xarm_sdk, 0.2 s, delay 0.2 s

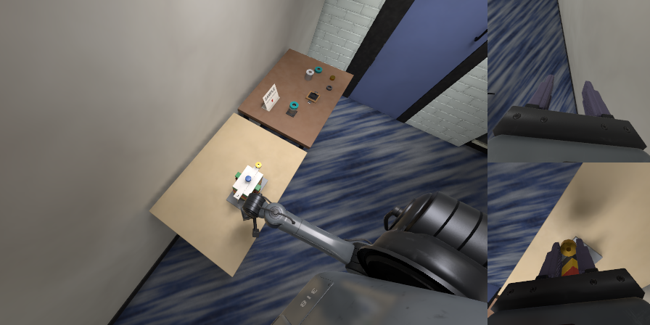R 291 -164 139, 0 0 -100, 44 90 0, 29. L 305 766 418, 3 65 -76, 100 -4 0, 54. Base. Head -41 65. Camera 206 -40 1020, 32 -27 -91, -65 -76 0
right.set_servo_cartesian([290.7, -163.6, 138.5, -179.8, 0.0, 154.2])
right.set_gripper_position(260)
left.set_servo_cartesian([304.6, 765.6, 418.0, -180.0, -40.6, 87.7])
left.set_gripper_position(488)
base.move(0.0, 0.0, 0.0)
head.move(-40.8, 65.3)

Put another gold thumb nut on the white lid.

right.set_servo_cartesian([317.2, -159.1, 196.6, -180.0, -0.1, 196.4])
right.set_gripper_position(3)
left.set_servo_cartesian([304.4, 765.8, 418.2, -179.9, -40.6, 87.5])
